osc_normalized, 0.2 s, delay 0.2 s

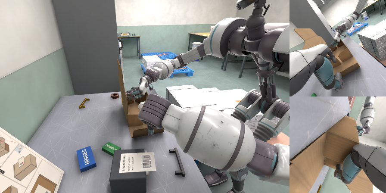R 706 -305 62, 95 -10 -29, 10 99 0, 0, tips 24 46 133, 28 63 136, 9 56 79. L 693 30 71, -3 -29 -96, 9 95 -29, 27, tips 24 -26 132, 24 -92 135, 9 -55 93. Base. Camera 892 564 496, -30 -84 -44, -94 34 -2

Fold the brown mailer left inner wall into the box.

[0.000, 0.000, 0.000, 0.000, 0.000, 0.000, 0.99, 0.000, 0.000, 0.000, 0.000, 0.000, 0.000, 0.000, 0.000, 0.000, 0.016, 0.154, -0.071, 0.090, -0.013, -0.002, 0.55, 0.001, 0.003, 0.007, 0.000, 0.000, 0.000, 0.000, 0.000, 0.000, 0.000, 0.000, 0.000]
